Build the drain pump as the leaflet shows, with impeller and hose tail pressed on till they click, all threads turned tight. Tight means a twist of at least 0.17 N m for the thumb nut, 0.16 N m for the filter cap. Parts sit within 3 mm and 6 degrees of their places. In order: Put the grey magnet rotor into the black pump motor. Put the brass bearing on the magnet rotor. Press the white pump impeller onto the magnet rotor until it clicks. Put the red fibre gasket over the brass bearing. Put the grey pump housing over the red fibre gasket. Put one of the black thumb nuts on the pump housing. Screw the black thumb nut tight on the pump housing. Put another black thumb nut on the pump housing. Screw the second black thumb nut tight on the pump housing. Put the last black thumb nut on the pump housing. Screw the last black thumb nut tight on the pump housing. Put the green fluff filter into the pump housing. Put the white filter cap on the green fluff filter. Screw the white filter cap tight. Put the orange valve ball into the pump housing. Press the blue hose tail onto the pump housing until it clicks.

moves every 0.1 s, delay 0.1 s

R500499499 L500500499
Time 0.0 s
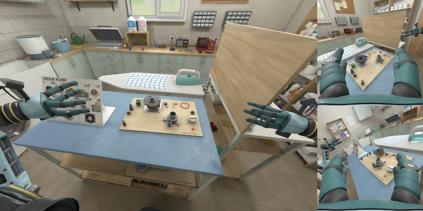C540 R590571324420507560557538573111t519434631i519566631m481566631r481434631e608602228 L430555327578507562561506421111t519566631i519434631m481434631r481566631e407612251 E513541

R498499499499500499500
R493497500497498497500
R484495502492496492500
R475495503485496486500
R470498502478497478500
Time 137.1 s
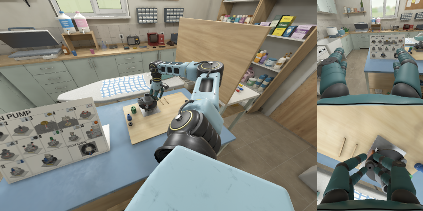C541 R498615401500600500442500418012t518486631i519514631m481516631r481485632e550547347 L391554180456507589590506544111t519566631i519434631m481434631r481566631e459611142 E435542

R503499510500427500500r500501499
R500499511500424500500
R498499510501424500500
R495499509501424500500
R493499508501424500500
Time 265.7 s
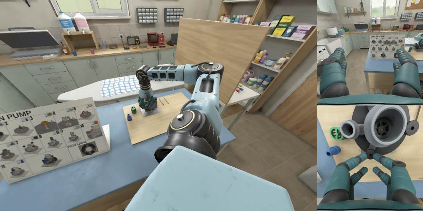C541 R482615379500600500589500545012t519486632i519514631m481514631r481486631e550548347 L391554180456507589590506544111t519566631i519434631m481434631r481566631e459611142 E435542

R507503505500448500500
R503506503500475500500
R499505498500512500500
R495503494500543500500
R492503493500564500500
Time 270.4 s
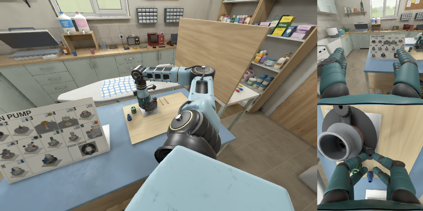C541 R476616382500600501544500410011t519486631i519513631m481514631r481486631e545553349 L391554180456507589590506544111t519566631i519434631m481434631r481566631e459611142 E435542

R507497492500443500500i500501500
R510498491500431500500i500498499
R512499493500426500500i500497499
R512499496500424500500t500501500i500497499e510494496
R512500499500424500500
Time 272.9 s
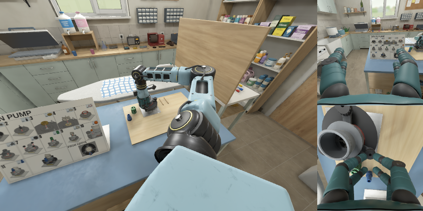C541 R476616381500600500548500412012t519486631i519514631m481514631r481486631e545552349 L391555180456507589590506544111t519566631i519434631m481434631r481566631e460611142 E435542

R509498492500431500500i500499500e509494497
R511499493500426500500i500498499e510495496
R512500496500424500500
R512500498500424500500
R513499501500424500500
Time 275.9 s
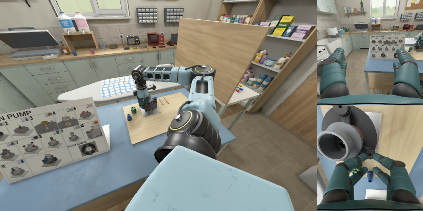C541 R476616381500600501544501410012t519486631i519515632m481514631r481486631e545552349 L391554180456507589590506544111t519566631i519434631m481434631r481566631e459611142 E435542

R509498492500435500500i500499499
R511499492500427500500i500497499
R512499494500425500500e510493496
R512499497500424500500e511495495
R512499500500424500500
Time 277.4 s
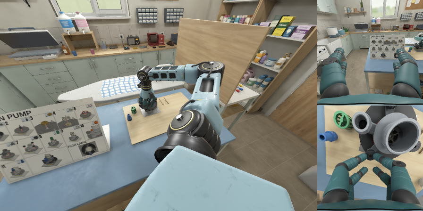C541 R483616380499600501580500560012t519486631i519514631m481514631r481486631e551548347 L391554180456507589590506544111t519566631i519434631m481434631r481566631e459611142 E435542

R488502497499577500500
R488502499499577501500t500500501
R488502502499577501500
R490502504499577501500
R491502506499573501500
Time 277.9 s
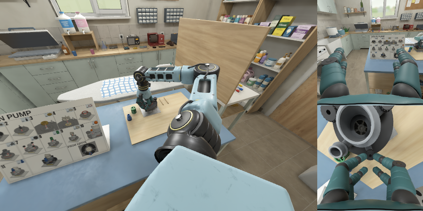C541 R478616380500600501591501458012t519486631i519514631m481514631r481486631e547550348 L391554180456507589590506544111t519566631i519434631m481434631r481566631e459611142 E435542

R494499505500554500500
R497496502500527500500
R501496497500489500500
R505497493500457500500
R508498492500436500500
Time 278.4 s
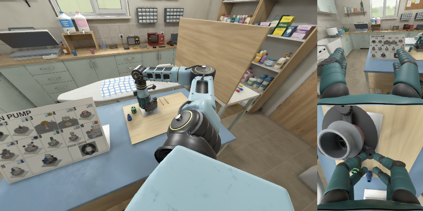C541 R476616381500600500550500413012t519486632i519514631m481514631r481486631e545552349 L391554180456507589590506544111t519566631i519434631m481434631r481566631e460611142 E435542

R510499492500427500500
R512499494500424500500e510493496
R513499497500424500500e511495495
R513499500500424500500
R513500502500424500500
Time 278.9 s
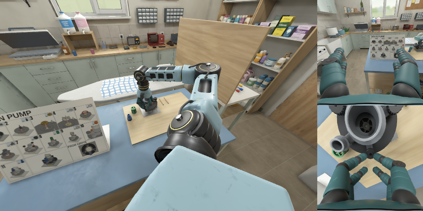C541 R480615379500600501600500493012t519486632i519515631m481514631r481486631e549549347 L391554180456507589590506544111t519566631i519434631m481434631r481566631e460611142 E435542

R511500505500424500500
R510500506500427500500
R507502505500447500500
R504505502500475500500
R499505498500513500500
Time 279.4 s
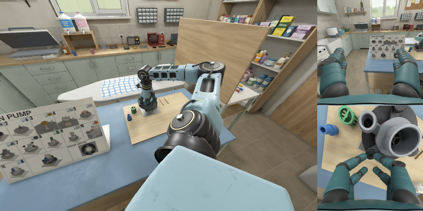C541 R484616381499600500559500581012t519486632i519515631m481514631r481486631e551547346 L391554180456507589590506544111t519566631i519434631m481434631r481566631e459611142 E435542

R495503494500544500500
R492503493500565500500t500500499
R490503493499574500500
R489503495499577500500
R489502497499577500500
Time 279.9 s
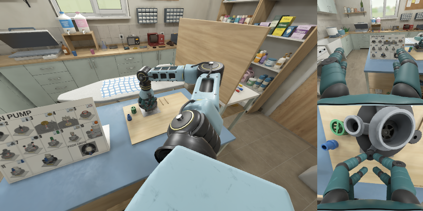C541 R482616380499600501591500542012t519486631i519514631m481514631r481486631e550548347 L391554180456507589590506544111t519566631i519434631m481434631r481566631e459611142 E435542

R489502499499577500500
R488502502499577500500
R489502504499577501500t500500501
R491502506500574501500
R494502505500554501500
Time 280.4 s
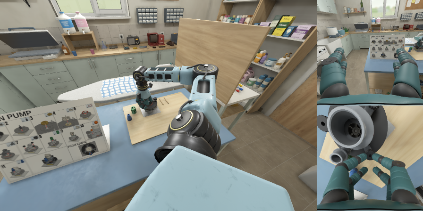C541 R477616380500600501580500440010t519486631i519512630m481514631r481486631e546551349 L391554180456507589590506544111t519566631i519434631m481434631r481566631e459611142 E435542

Ri500503502
Ri500504502
hold
Ri500505502
hold
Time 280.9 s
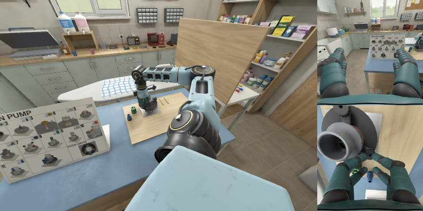C541 R476616382500600501544501410010t518486631i519512630m481514631r481486631e545553350 L391554180456507589590506544111t519566631i519434631m481434631r481566631e459611142 E435542

R500501499t500502499i500502501m500499500r500501500
R500498499
R501496497500488500500
R503496494500465500500t500502500i500502502
R507497492500444500500t500501500i500501501
R510498492500431500500i500499500
R511499493500426500500t500499500
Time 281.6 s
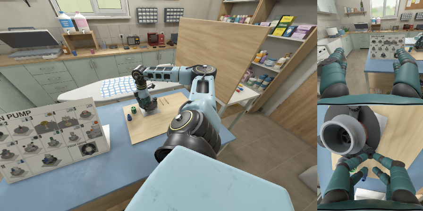C541 R477615380500600501569501427010t518488631i519514632m481513631r481487631e546551349 L391554180456507589590506544111t519566631i519434631m481434631r481566631e460611142 E435542

R512499496500424500500e508495497
R512500499500424500500
R513500501500424500500
R512500503500424500500
R511499505500423500500
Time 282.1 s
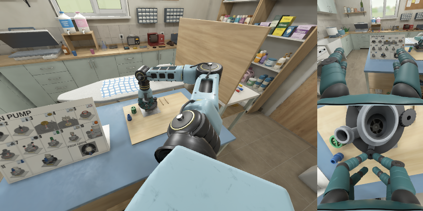C541 R481616379499600501597500525009t518487631i519513632m481513631r481487631e550548347 L391554180456507589590506544111t519566631i519434631m481434631r481566631e460611142 E435542

R508501505500436500500
R506504504500459500500
R502506501500494500500
R498504496500530500500
R494504493500556500500
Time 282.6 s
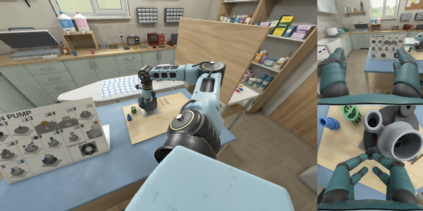C541 R484616381499600500554500584009t518487631i519512631m481513631r481487631e551547346 L391554180456507589590506544111t519566631i519434631m481434631r481566631e459611142 E435542

R491503492499570500500
R490503494499576500500
R489503496499577500500t500500501
R488503498499578500500
R488503500499578500500i500501501
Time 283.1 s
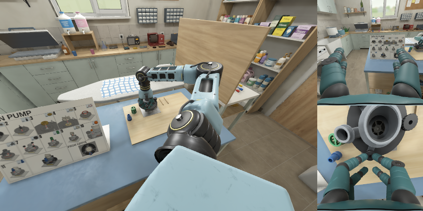C541 R481616379499600501599501511008t518487631i519512631m481513631r481487631e549548347 L391555180456507589590506544111t519566631i519434631m481434631r481566631e459612142 E435542

R489503504499578500500
R491503507499577501500
R493501507499564501500
R496498504499542501500t501499501i500502501
R499496500499508500500
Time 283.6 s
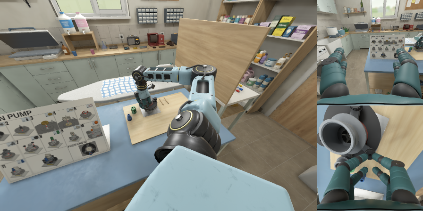C541 R476616381500600501559501419007t518488631i519512631m481513631r481487631e546552349 L391555180456507589590506544111t519566631i519434631m481434631r481566631e460612142 E435542

R503496496500473500500t501498500
R507497493500446500500i500500499
R510498492500432500500t500500499i500499499
R511499493500427500500e510495497
R512499495500426500500
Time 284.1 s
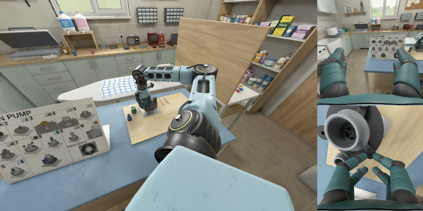C541 R477615380500600500581500442010t519487631i519513631m481513631r481487631e547550348 L391554180456507589590506544111t519566631i519434631m481434631r481566631e460611142 E435542

R512499498500426500500
R512499501500426500500
R510503502500438500500
R507509501500460500500
R503513500500483500500
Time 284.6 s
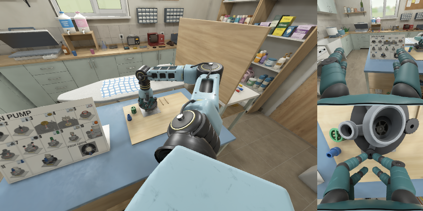C541 R482615379500600500592500539009t519487631i519513631m481513631r481487631e550548347 L391554180456507589590506544111t519566631i519434631m481434631r481566631e459611142 E435542

R500514499500500500500
R498515499500518500500i500500501
R494515498499540500500i500501501m500498500r500502500
R492514498498558500500t500504499i500494499m500492497r500508497
R490514499497568500500t500508497i500488496m500485494r500515494
